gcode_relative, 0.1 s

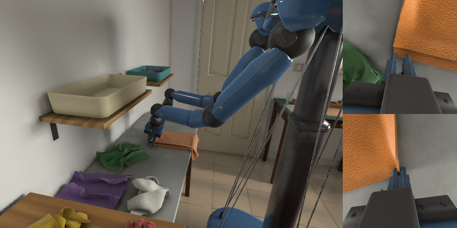R 599 -263 41, 22 19 -96, 97 0 22, 4. L 600 -63 25, 22 -18 -96, -97 -1 -23, 15. Base. Camera 280 887 577, 20 -92 -35, -97 -22 2

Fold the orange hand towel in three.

T1 G91 G1 X0.0 Y0.0 Z0.0 A0.0 B0.0 C0.0 S5.8
T2 G91 G1 X-0.3 Y0.4 Z0.3 A0.1 B-0.3 C0.1 S30.4
